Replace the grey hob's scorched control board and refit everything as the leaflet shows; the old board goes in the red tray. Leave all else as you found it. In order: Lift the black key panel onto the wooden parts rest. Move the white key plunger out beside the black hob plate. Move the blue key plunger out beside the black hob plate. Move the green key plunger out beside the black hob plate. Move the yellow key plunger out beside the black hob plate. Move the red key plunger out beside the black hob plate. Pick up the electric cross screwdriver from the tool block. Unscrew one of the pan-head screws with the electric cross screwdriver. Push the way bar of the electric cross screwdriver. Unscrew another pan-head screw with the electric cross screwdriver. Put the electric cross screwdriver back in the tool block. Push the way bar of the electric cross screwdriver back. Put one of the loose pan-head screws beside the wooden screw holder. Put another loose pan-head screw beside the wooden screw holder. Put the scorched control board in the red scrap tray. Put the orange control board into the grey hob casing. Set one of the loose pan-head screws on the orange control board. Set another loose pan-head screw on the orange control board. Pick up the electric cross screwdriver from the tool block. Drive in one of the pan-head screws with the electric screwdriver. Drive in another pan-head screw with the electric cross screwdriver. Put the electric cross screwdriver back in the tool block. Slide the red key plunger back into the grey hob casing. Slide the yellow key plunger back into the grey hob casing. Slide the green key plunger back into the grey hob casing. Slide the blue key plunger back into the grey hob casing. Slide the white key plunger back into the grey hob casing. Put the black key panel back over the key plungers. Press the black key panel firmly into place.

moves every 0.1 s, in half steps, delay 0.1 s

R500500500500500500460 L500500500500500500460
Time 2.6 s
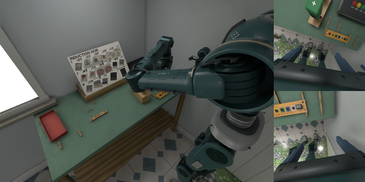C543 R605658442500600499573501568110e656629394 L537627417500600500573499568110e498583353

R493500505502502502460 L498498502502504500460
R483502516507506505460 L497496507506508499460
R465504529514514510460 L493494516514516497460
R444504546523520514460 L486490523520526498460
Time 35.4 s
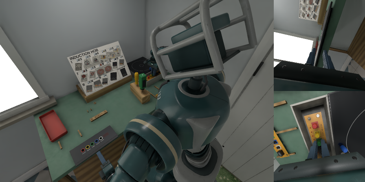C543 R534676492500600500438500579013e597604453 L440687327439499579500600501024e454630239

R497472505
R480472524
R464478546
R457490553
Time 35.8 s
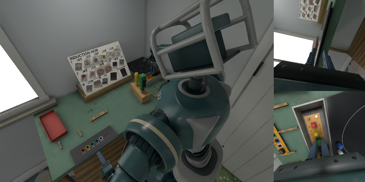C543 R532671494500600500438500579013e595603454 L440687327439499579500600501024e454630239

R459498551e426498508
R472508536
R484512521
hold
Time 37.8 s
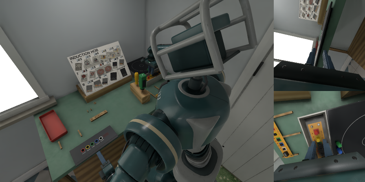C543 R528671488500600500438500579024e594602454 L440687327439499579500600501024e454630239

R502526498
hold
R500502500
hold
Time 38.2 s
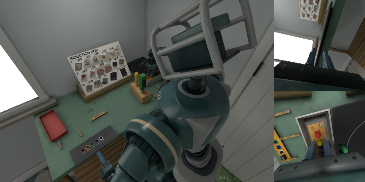C543 R529676487500600500438500579024e594604454 L440687327439499579500600501024e454630239

hold
R500500500500500500476
hold
hold
hold
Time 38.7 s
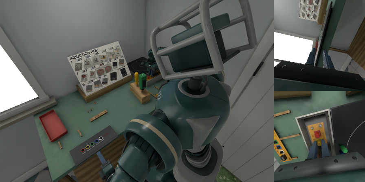C543 R529676487500600500438500579013e594604454 L440687327439499579500600501024e454630239

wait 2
R500492500
R500478500e502484502
R490470514
R472474536
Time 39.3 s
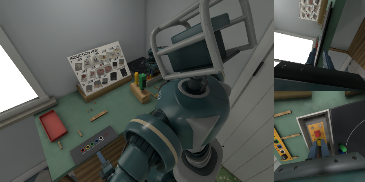C543 R529674487500600500438500579013e594602454 L440687327439499579500600501024e454630239

R457484551
R456494555
R466502545
R479510528
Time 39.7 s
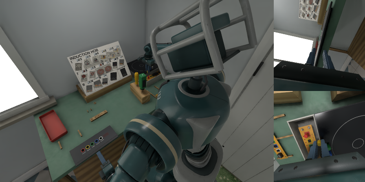C543 R521670497500600499438501579013e582602455 L440687327439499579500600501024e454630239

R490512514
hold
hold
hold
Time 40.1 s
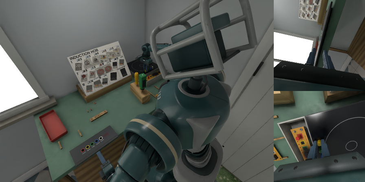C543 R518671501500600500438500579013e576604455 L440687327439499579500600501024e454630239

R500500500500500500511
hold
hold
hold
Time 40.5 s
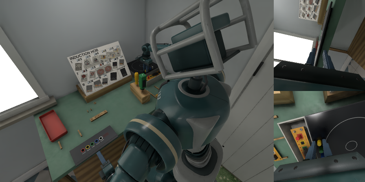C543 R518671501500600500438500579024e576604455 L440687327439499579500600501024e454630239

R500492500
R500478500
R505474483
R515484450
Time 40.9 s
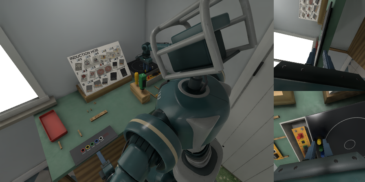C543 R518668501500600500438500579024e577603455 L440687327439499579500600501024e454630239

R521498431
R521506427e558490495 Le500500500
R515514440
R509526464
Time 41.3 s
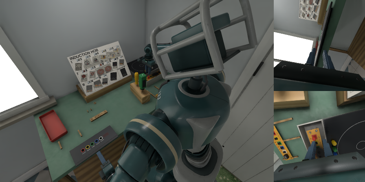C543 R522668486500600500438500579024e589601455 L440687327439499579500600501024e454630239

R505534485
R503534495
R500526498
hold
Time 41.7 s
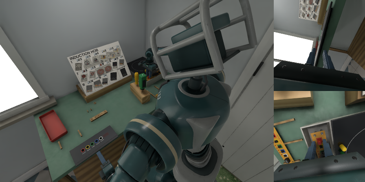C543 R523675483500600500438500579024e591602454 L440687327439499579500600501024e454630239

hold
hold
R500500502500500500476
hold
R500500500
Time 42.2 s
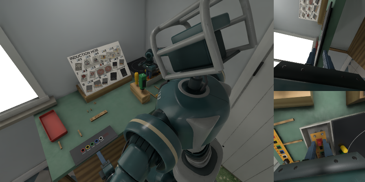C543 R523676483500600500438500579023e591603454 L440687327439499579500600501024e454630239

hold
hold
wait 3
R500492500
R500478500
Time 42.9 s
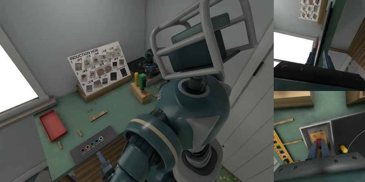C543 R523676483500600500438500579013e591603454 L440687327439499579500600501024e454630239

R490470512
R472474536
R459484553
R456494555
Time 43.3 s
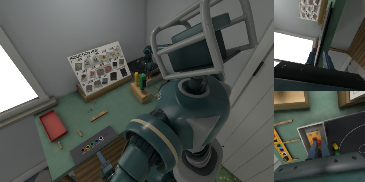C543 R519670488500600500438501579013e587602455 L440687327439499579500600501024e454630239

R466504543
R479512527
R490512514
hold
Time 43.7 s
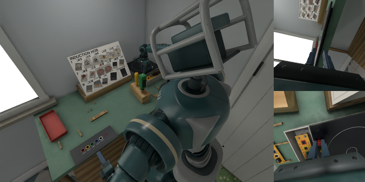C543 R512671496500600500438501579013e575604455 L440687327439499579500600501024e454630239

hold
hold
R500500500500500500540 L511498492498502498540
R500498500500500500540 L525490483496506499540
R500484500500500500540e502484502 L541470478495512495540
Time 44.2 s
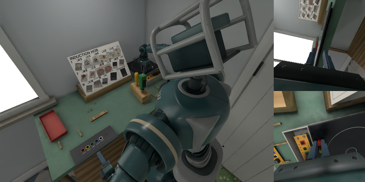C543 R512671497500600500438500579014e574604455 L441687326439500579500600500029e454629239

R500464498500500500540 L547450481500516488540
R500442488498508502535 L529432513513518483539
R499430472497520505500 L504424550525518481500
R494434450494538509500 L484428574528518478500
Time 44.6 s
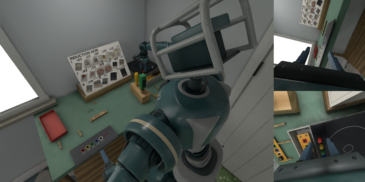C543 R512664495499600500440500580050e576600455 L449677324448503586508600501065e452617236

R491442431492552514500 L475442584524516479500
R492442424492556514500 L470456589517514481500
R492438424495558515500e550478494 L467470594508510480500
R490436425495558515500e547474491 L470484595498506478500
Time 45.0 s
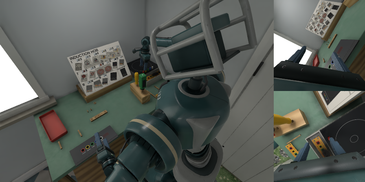C543 R511650482490599498472499596067e586596455 L444664342459495591525595517086e449617238

R489436423497558515500 L475498594492504477500e484546534
R489438423499558515500 L489506590487506474500
R490440425501558516500 L500508586485506474500
R493448424501558516500 L513506577487508474500
